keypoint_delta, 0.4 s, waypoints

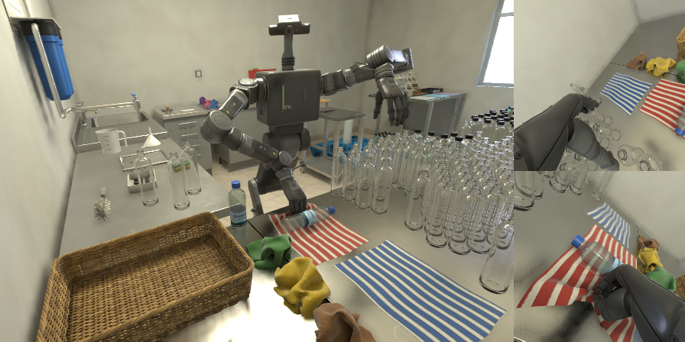R 144 590 976, 0 100 0, 46 0 -89, 0, tips 17 47 119, 21 59 124, 4 56 123, -13 57 121, -28 59 110. L 435 211 948, 0 100 0, -12 0 99, 96, tips 15 12 123, 21 -106 124, 4 -106 125, -13 -107 122, -28 -104 102. Base. Camera 604, -2 38 93, 100 4 0

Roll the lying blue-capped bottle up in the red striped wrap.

R501501498497500504501500496t501514494i499486495m501496500r500497500l500497500 L500500500 B500500500
